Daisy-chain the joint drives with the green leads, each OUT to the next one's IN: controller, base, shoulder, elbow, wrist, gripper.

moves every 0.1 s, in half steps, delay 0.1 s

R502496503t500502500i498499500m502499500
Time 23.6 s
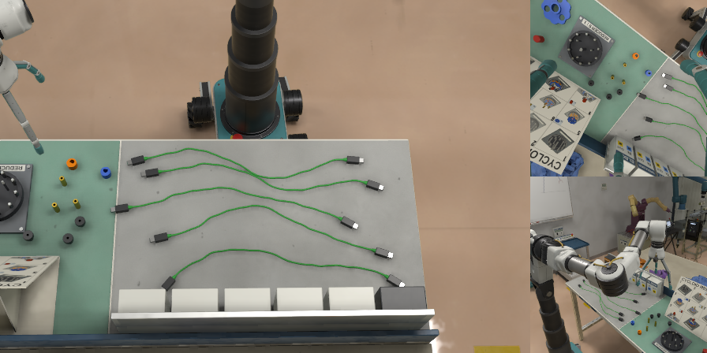C566 R389844434500600500600500510175t500404700i583548700m417548700e370791522

Rt500506500i494496501m506496501
Rt500524505i477487506m523487506
Rt500527506i476486506m524486506
Rt500527504i476486504m524486504
Rt500523501i476486502m524486502
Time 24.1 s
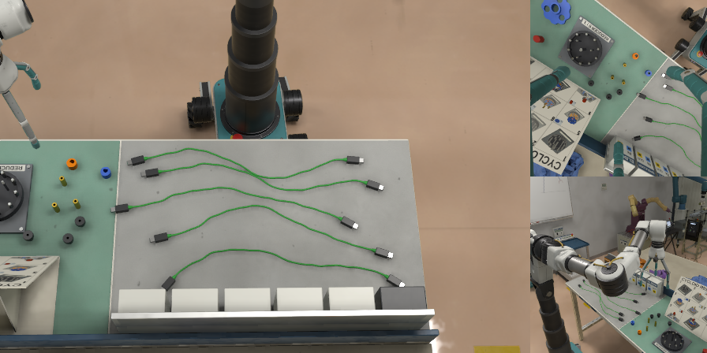C566 R389844434501600500600499510145t500421703i568539704m432539704e370791522

Rt500518500i476486501m524486501
Rt500516499i476487499m524487499
Rt500512497i477487497m523487497
Rt500510497i477487496m523487496
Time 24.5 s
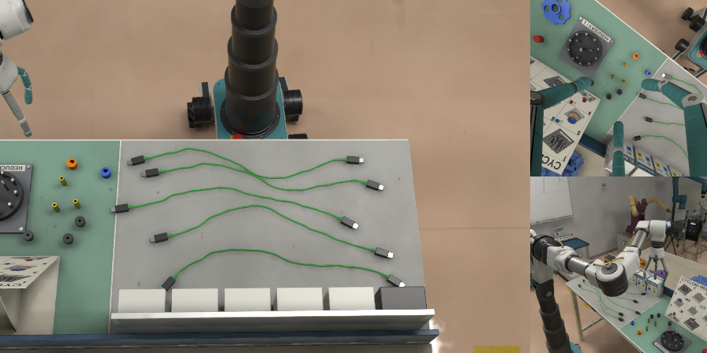C566 R389844434501600500600499510070t500453705i533519706m467519706e370791522

Rt500509497i482489495m518489495
Rt500508497i489493496m511493496
hold
hold
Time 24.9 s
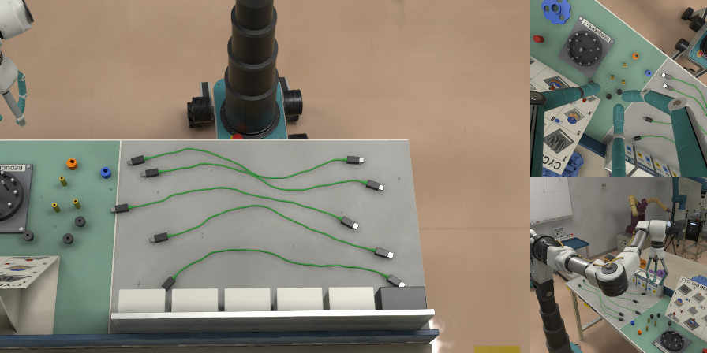C566 R389844434501600500600499510023t500466701i509505701m491505701e370791522

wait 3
R505496504
hold
R505494504
hold
hold
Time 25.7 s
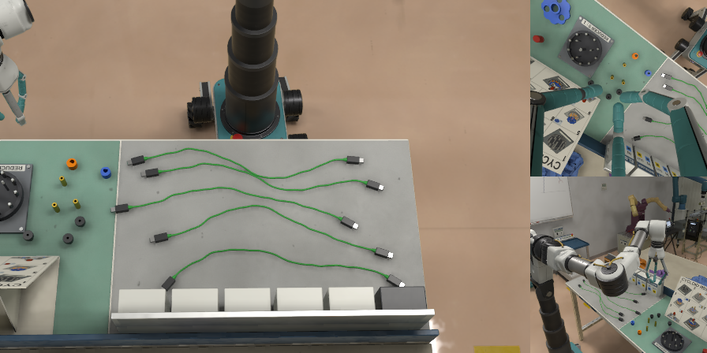C566 R390844434501600500600499510020t500469700i508504700m492504700e370791522

hold
hold
B501508500
B502522500
B503538500
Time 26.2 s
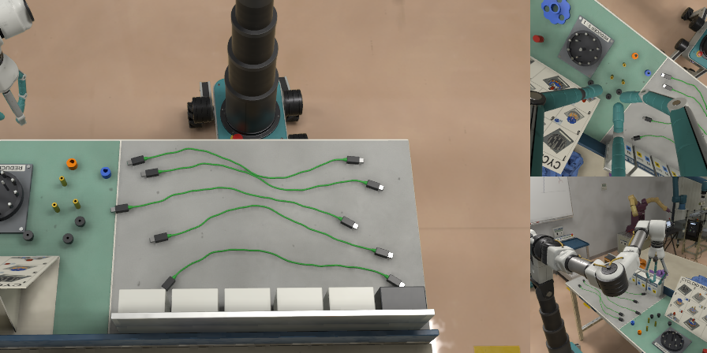C566 R390844434501600500600499510020t500469700i508504700m492504700e371791522

B504549500
B505553500
B504549499
B503538499
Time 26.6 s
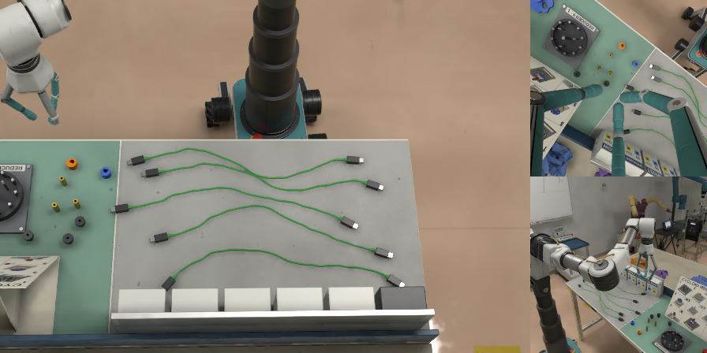C566 R410843435500600500600500510020t500469700i508504700m492504700e390791521

B502521500
hold
hold
hold
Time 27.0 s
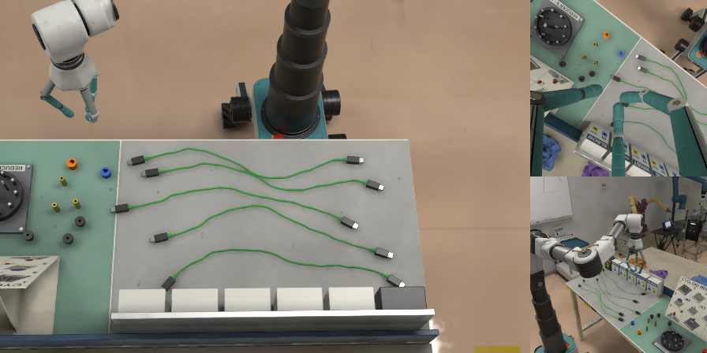C566 R425842435499600500600501510020t500469700i508504700m492504700e402791523

hold
hold
hold
hold
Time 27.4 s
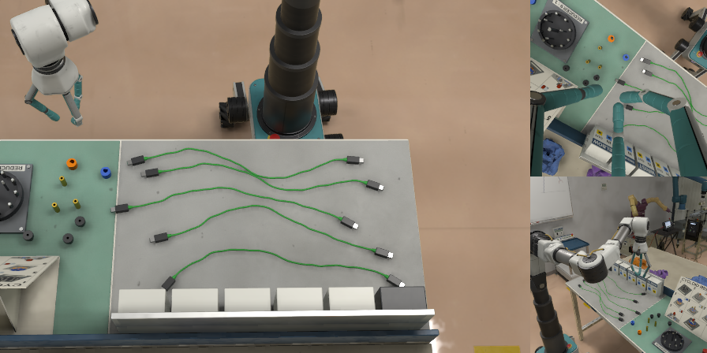C566 R418845435501600501600499510020t500469700i508504700m492504700e400791523

R512494504
hold
hold
hold
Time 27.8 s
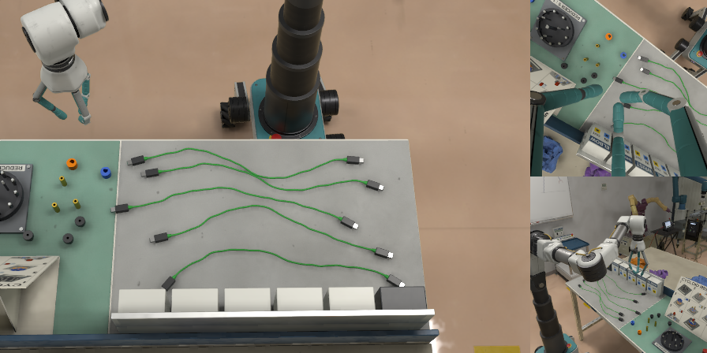C566 R421843435500600500600500510020t500469700i508504700m492504700e401791522

hold
hold
hold
R505500497498498501500
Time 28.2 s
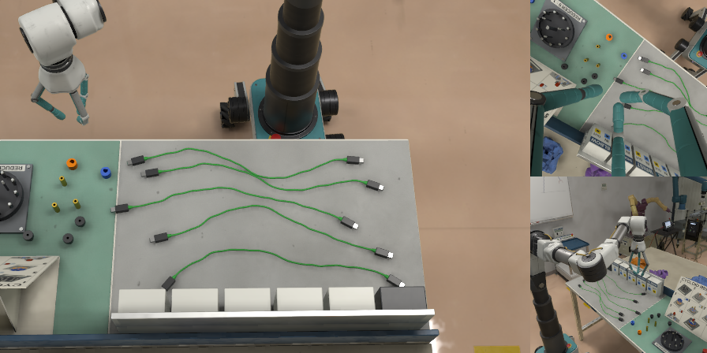C566 R421844435501600500600499510020t500469700i508504700m492504700e401791522

R510504486497492502500
R520512471494486501500
R530520453489478502500
R540526435486470504500
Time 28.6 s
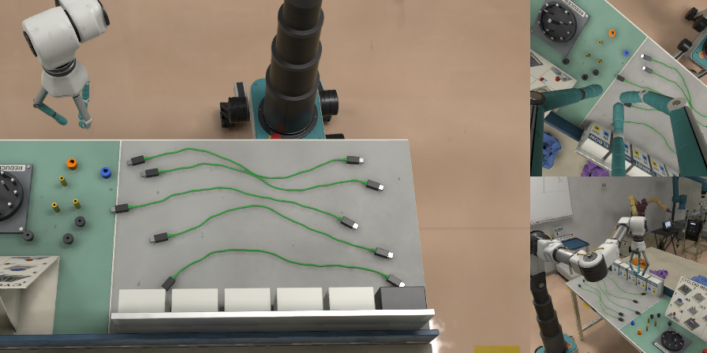C566 R422845433500600499599500513020t500469700i508504700m492504700e401792521

R552532421480462505500
R566538405476452508500
R582542393473444510500
R600544381470434512500
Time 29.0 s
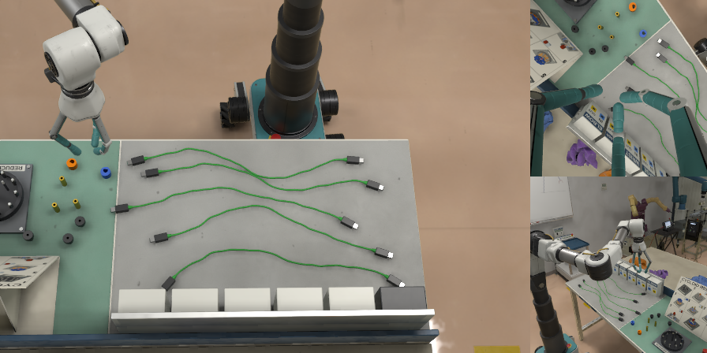C566 R430851417499599487593506536020t500469700i508504700m492504700e402794513

R623544372466424514500e524514421
R646540367462414519500e531508417
R673534366457404522500e538504410
R704530373452392525500e547512405
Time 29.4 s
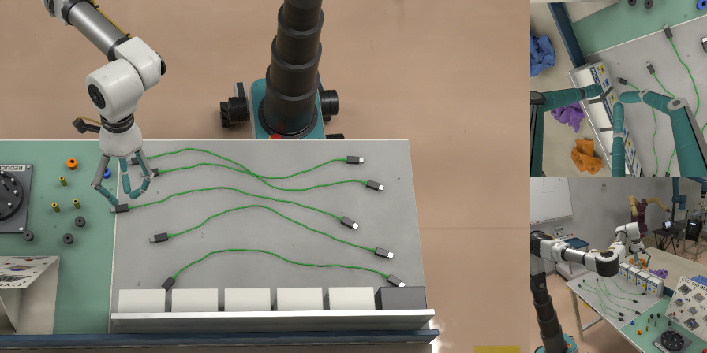C566 R450859395500595469568523569020t500469700i508504700m492504700e407798500

R735526386447382528500e555514402
R767520407442372532500e564512399
R798512437436364533500e573512398
R824500472430356534500e580508401
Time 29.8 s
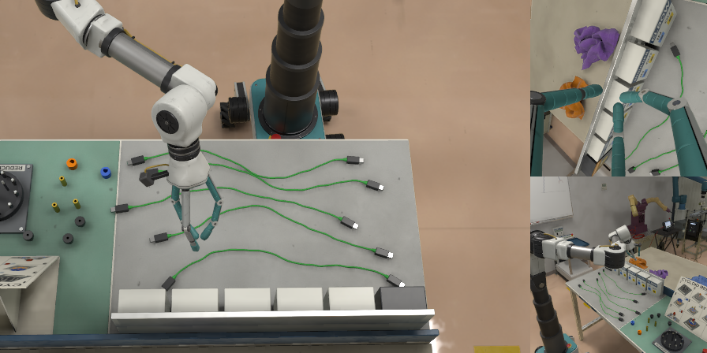C566 R490863374514584447508552585020t500469700i508504700m492504700e417800482

R840488509421354533500e588506403
R836470543417360526500e589502412
R810454571419374517500e588500422
R770438586423390505500e579496437
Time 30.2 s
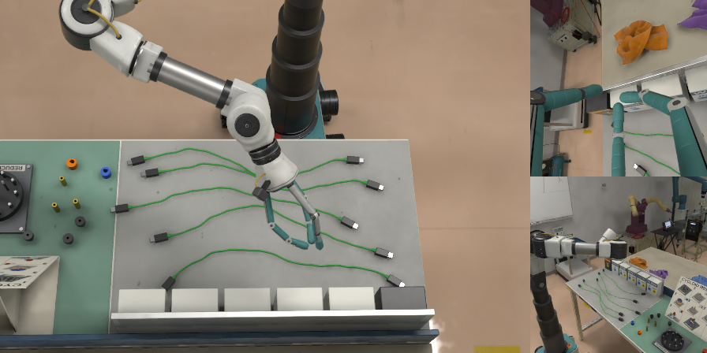C566 R546859374548564440444575534020t500469700i508504700m492504700e432801465

R729426591432408497500e570500449
R688422590440422490500e560504460
R657424589450432488500e553506467
R629434587459438490500e547508473
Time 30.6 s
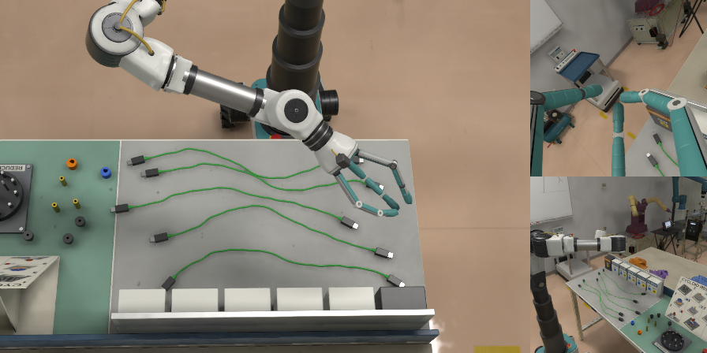C566 R586846389577542452442577473020t500469700i508504700m492504700e445800455

R611452587465444493500e540508477
R593474588471446499500
R578502588475450509500
R562524584477452517500e541512482
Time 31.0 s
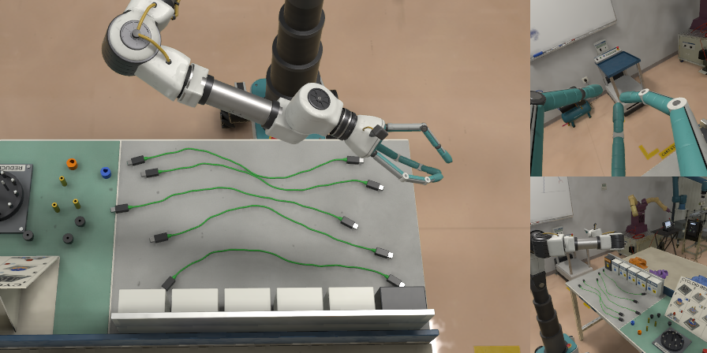C566 R604838404591532472458570442020t500469700i508504700m492504700e453799450

R549544575477456524500e543514482
R533568560479462530500e542514484
R519584542479468534500e538514486
R508592528479474539500e535516488
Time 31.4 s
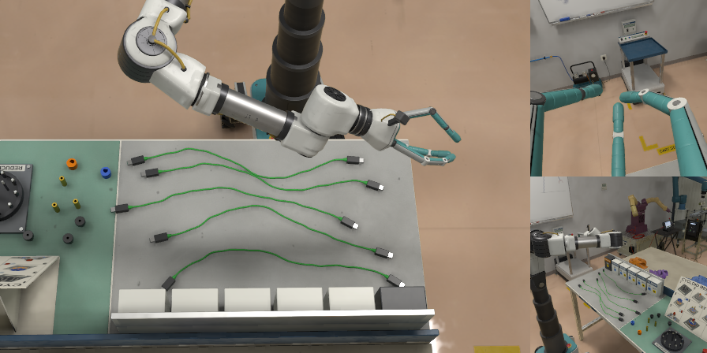C566 R612847417591541489466557425020t500469700i508504700m492504700e461800447

R497592511480480540500e533510489
R488592496479486542500e538510488
R481590481479492542500e536508489
R475584468479498542500e534506491
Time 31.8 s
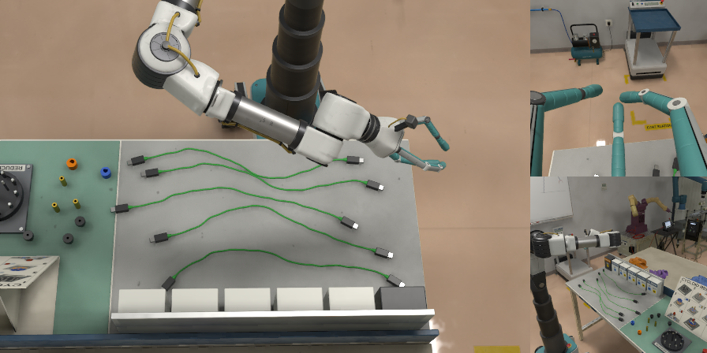C566 R611863419581559493464540415020t500469700i508504700m492504700e467801445

R470576460479502539500e534504491
R469566454480504536500e526502493
R469556451481506533500e526500493
R471546450483508529500e525500494
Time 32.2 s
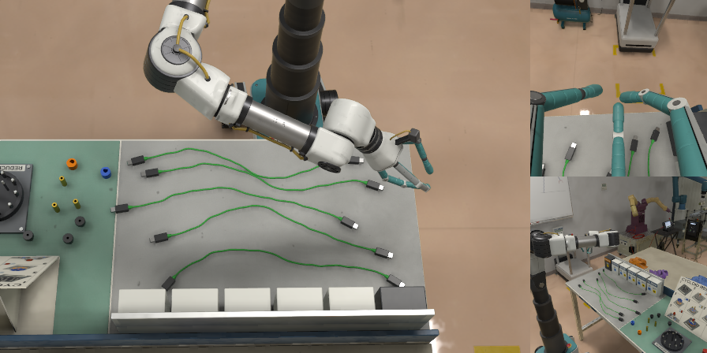C566 R605877411567573485457521412020t500469700i508504700m492504700e473802443

R472538451484510527500e525500494
R475530457485510521500e517504497
R478522462487508517500e517504497
R483516468490506514500e511502498
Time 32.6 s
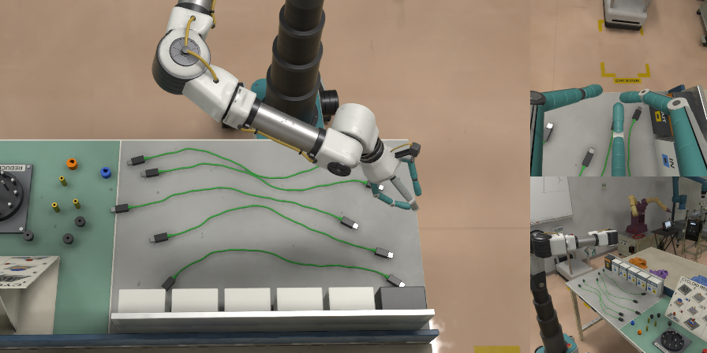C566 R599884402555580476451507413020t500469700i508504700m492504700e477802442

R488510477492504510500e506500499
R494506487494504506500e506500499
Re500500500
hold
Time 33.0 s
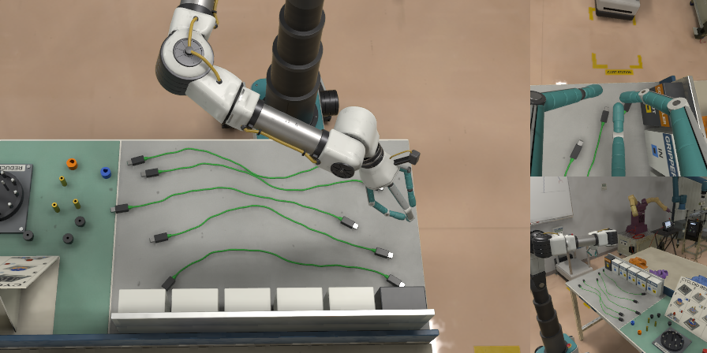C566 R597887398550582471449501414020t500469700i508504700m492504700e478802442

hold
hold
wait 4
R502520492
R501544478
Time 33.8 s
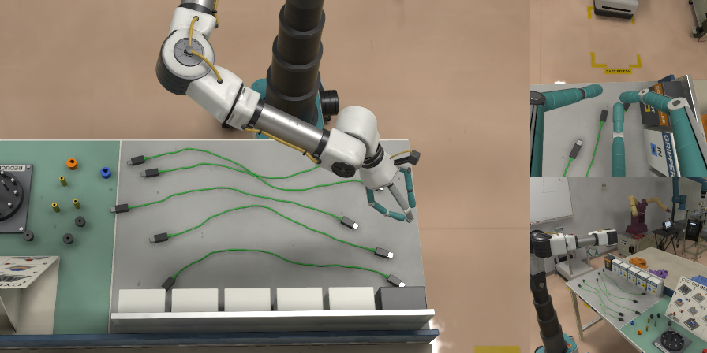C566 R596887398550582470448500414020t500469700i508504700m492504700e478802442

R501578460501500502500
R502602442
R502624431
R503634425498500501500
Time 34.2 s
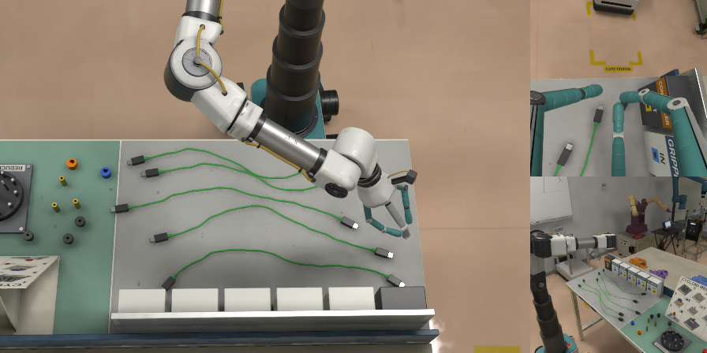C566 R596897392549582471448501414020t500469700i508504700m492504700e482809442

R501634426
R500622432
R499598446
R498570463
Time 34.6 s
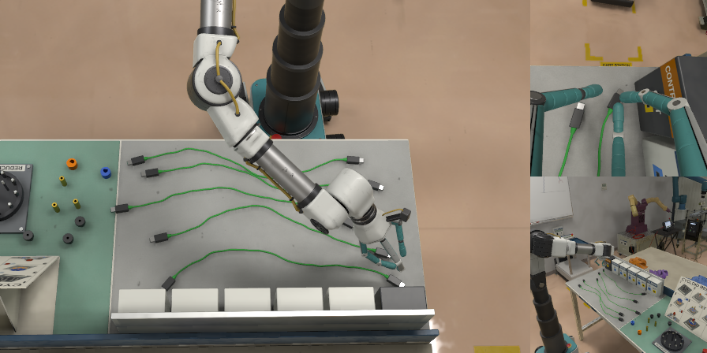C566 R597921378549582472449501414020t500469700i508504700m492504700e492826446

R500540481
hold
hold
hold
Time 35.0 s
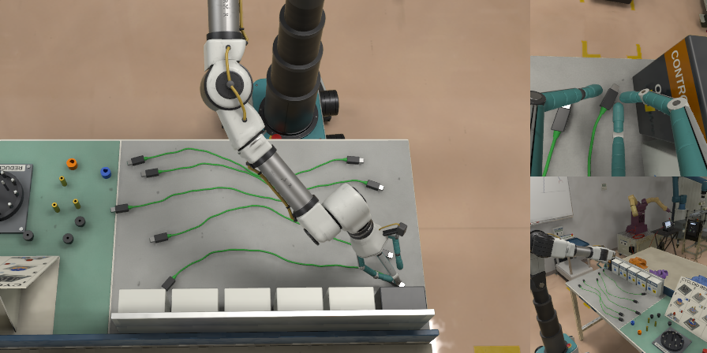C566 R596929375549582471449500414020t500469700i508504700m492504700e497834449

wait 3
R501496502
R503494501
hold
hold
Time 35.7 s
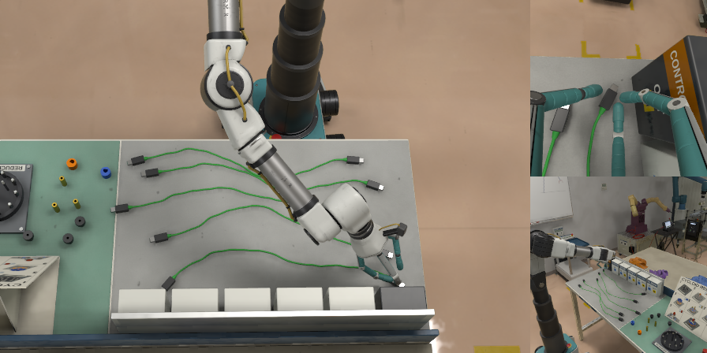C566 R596929374549582471448500414020t500469700i508504700m492504700e498834449

hold
R499512503500502500500
R499528503
R499540503500504500500
R501540502
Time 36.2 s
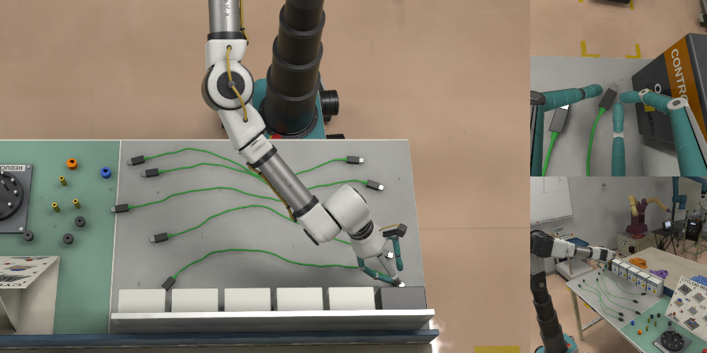C566 R596930374549582470448500415020t500469700i508504700m492504700e498835449

R499536503
R499528503
R500520504
R502508503
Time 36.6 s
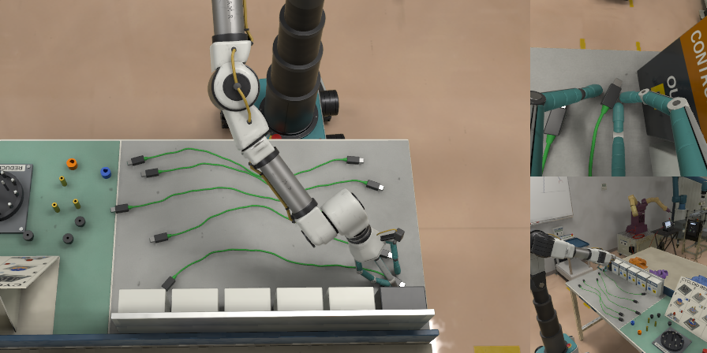C566 R596937374548582470447500415020t500469700i508504700m492504700e501840451

Rm498501500
Rm496502501
Rm494503502
Rm492503503
Rt500505500i495497500m502498501
hold
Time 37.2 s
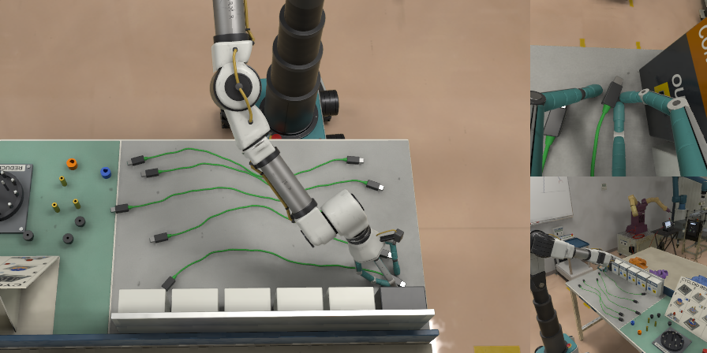C566 R596938374549582470447500415018t500469700i508504700m494504699e502841452

Rt500505500i495498500m503498501
Rt500505500i496499499
Rt500501500m500499500
Rt500515495i478489489m518489491
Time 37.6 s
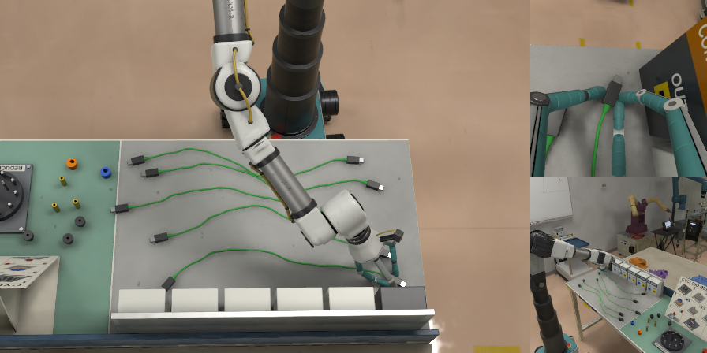C566 R596938374548582470447500415012t500474700i506502701m496502700e502841452

Rt500530488i461479476m535480478
Rt500534486i456476470m541476472
Rt500526490i463480477m534480479
Rt500525492m533480480
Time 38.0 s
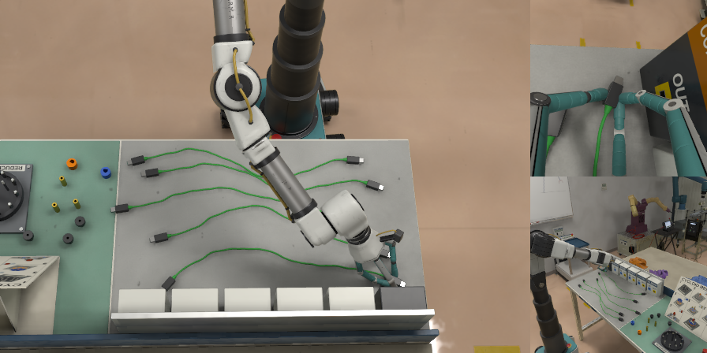C566 R596938374548582470447500415007t500479698i504502700m498503699e502841452

hold
hold
R501486502
R501468502t500525491
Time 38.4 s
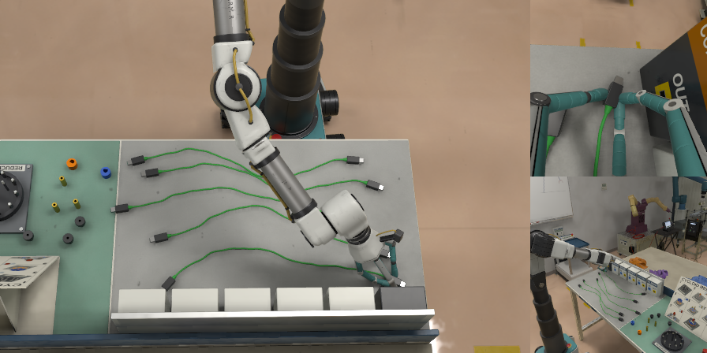C566 R596938374548582470447500415007t500478698i504502700m498503699e502841452

R502452511498508501500
R503446524500522500500
R503450538500536500500
R500462542503548501500t500527490i461478475m535478477e494422468
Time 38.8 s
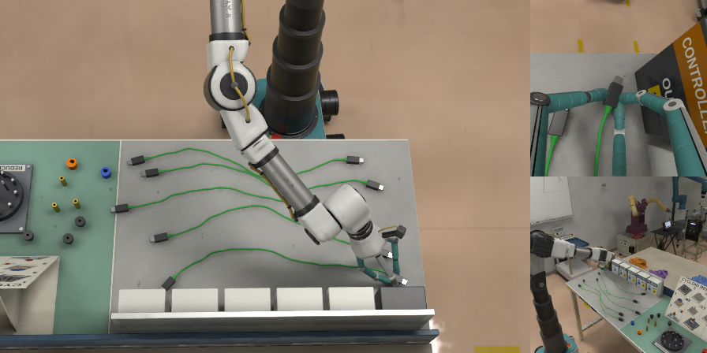C566 R596932375547582467443500418007t500478698i504502700m498503699e498835449

R502472541503554501500t500531488i456476471m539476473e512436478
R502482534502560499500t500537485i451472464m545473467
R502488522500568500500
R505490511498576501500t500536485
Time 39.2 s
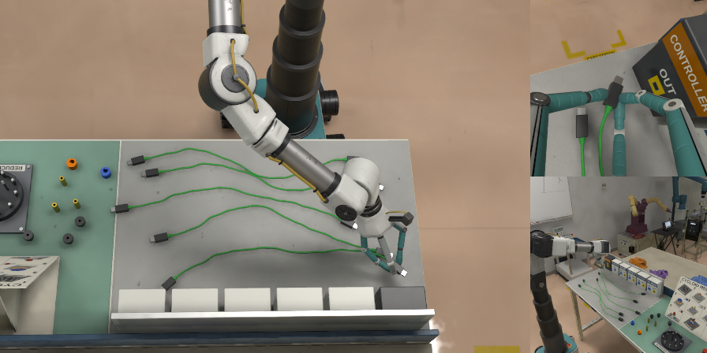C566 R595928381536582456423500437007t500479697i504502700m498502698e499823444

R506492499498580504500
R508492490499578506500
R506496480500570507500
R506498475500556507500t500534486i452473466m543473469
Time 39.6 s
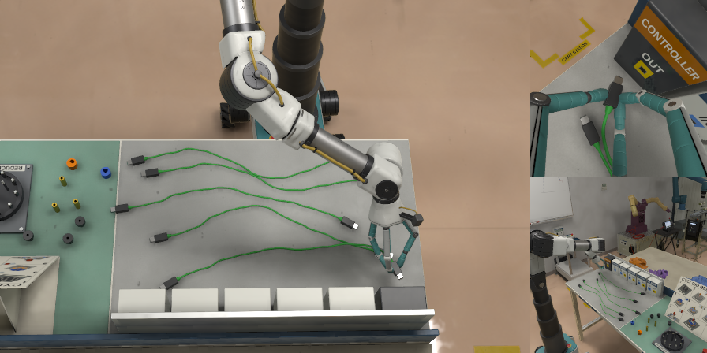C566 R594927380513583445403499474006t500479697i505502700m499503698e511823446

R504504472499538506500t500530489i456475471m539476474
R502506473498522504500t500524492i463479477m532480480
hold
hold
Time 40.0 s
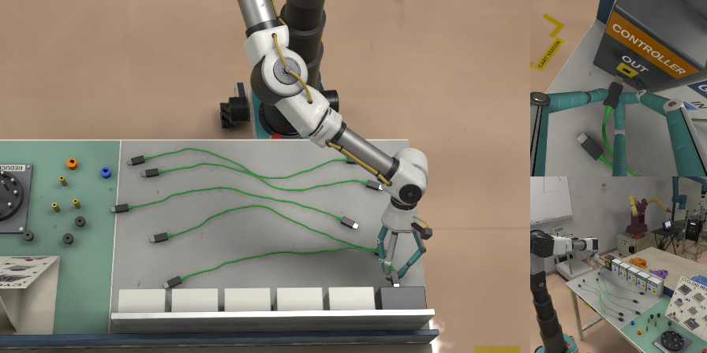C566 R594927376497583444400496499007t500479697i505502700m498503698e525825450

hold
R500498500
hold
hold
hold
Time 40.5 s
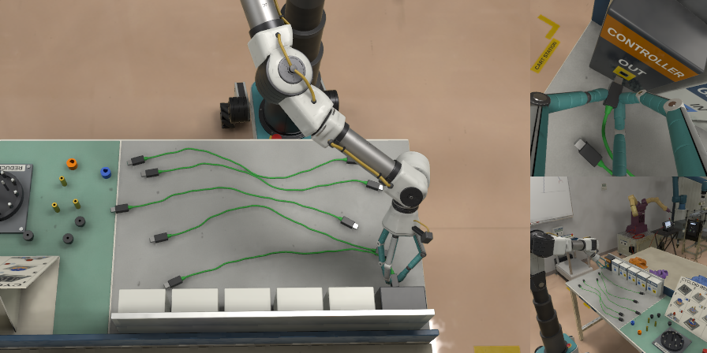C566 R594928374495582444400495502007t500479697i505502700m498503698e526826450

hold
R501496502500506500500
R503496501497512499500
R504498502496516498500
R504498502496516498500
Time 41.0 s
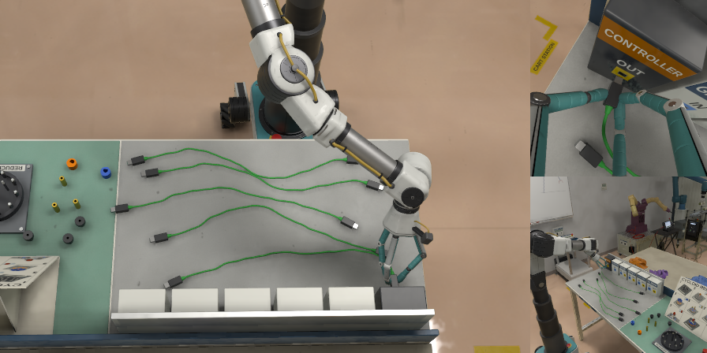C566 R594928374493582443400495505007t500479697i505502700m498503698e527826451

R503498498497512499500
R501498494
R501498490
R503498489
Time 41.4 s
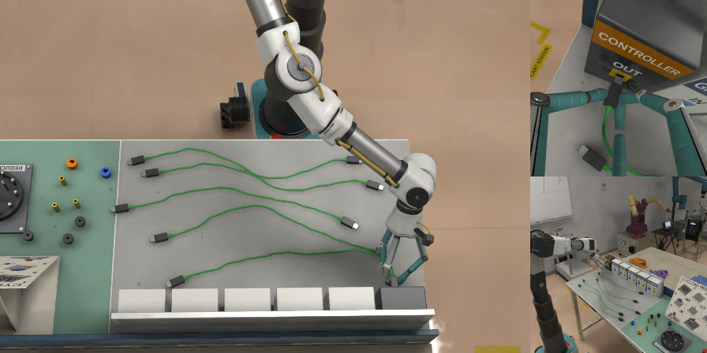C566 R594928373490581443401496512007t500479697i505502700m498503698e531827452

R501496483499500503500
R498496478499500506500
R499496475498500508500
R499496475498500508500t500527491i461478475m535478478
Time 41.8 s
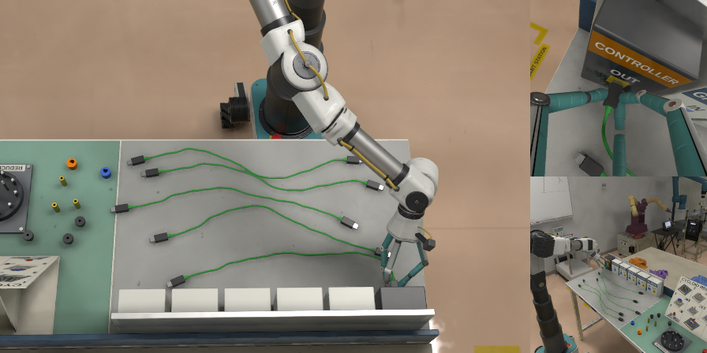C566 R594928370489581443401495512007t500479697i504502700m498503698e534827454

R496496479497500511500t500531489i457475471m539476474
R497494483497500511500t500534487i453473467m544473470
R498494489497502502500t500535485i452472464m546472467
R497496502497502492500i452471465
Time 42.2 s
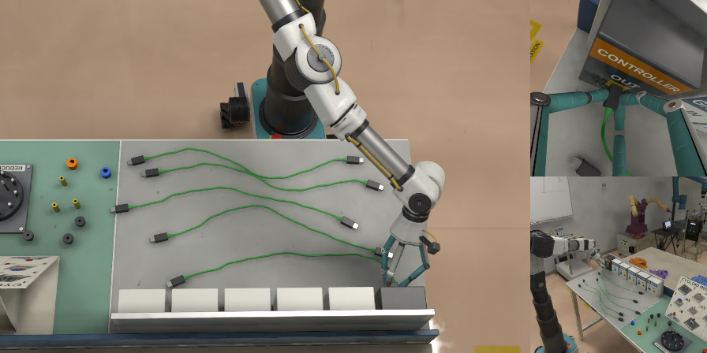C566 R594928369485581443401490511006t500480697i503503700m497503699e541828458

R495496503498502489500t500534486
R495494503
R497494502
hold
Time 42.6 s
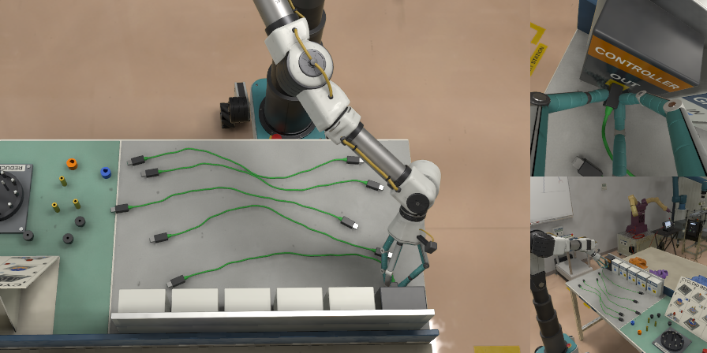C566 R594928369487581443401493512006t500480697i504502700m498503699e537827456

hold
hold
Rt500492500i504502500m495501501
Rt500488500
Rt500486500
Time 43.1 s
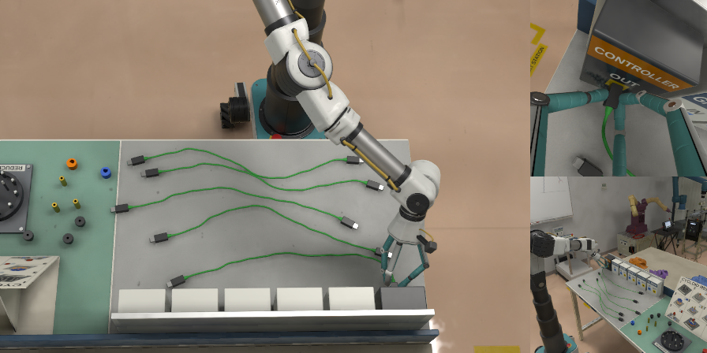C566 R594928369487581443401493512008t500478697i504502700m497503699e536827455

Rt500492501
Rt500503501
Rt500507501
Rt500507500
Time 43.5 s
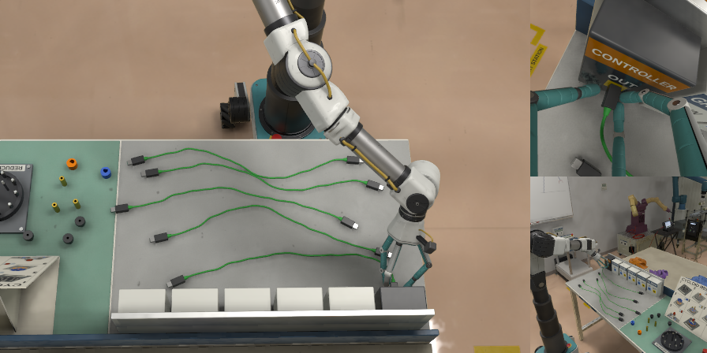C566 R593928369487581442401494513021t500465697i508504700m493504699e536827455

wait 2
Rm499500500
Rm498500500
hold
Rm499500500
hold
Rm501500500
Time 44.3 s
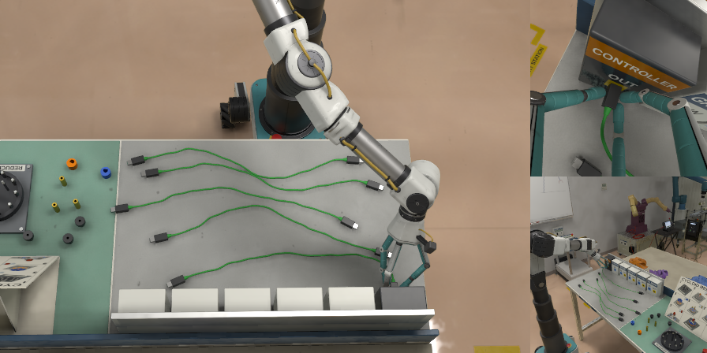C566 R594928369488581442401494513017t500473697i508504700m492505699e536827455

hold
R499498503
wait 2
R500478512t500498501
R497458521501504497500t500497502
R475438535502514492500t500497502
R447436543502526487500m500499500
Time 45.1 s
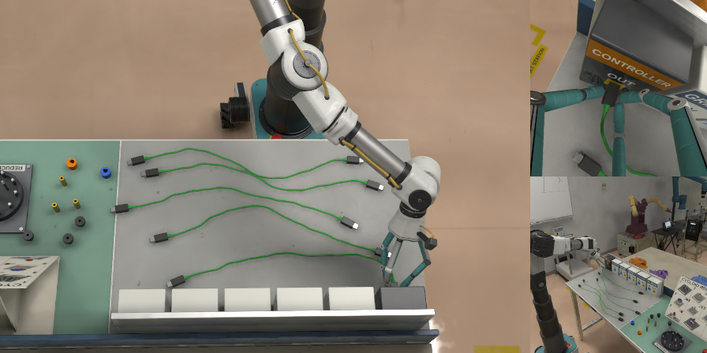C566 R593924371488581443401494514018t500471699i508504700m493505700e534825453

R407450537501532490500t500499500
R377468525500536493500
R355482513501538497500t500499500
R347490508500538500500
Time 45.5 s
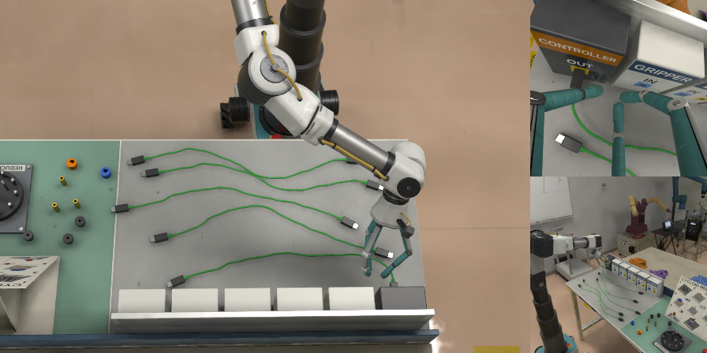C566 R578917376482582445405500531019t500469699i508504700m493504699e517819446

R345490505501538502500
R345490505501538502500
R346492506501538502500
R346492506500536500500
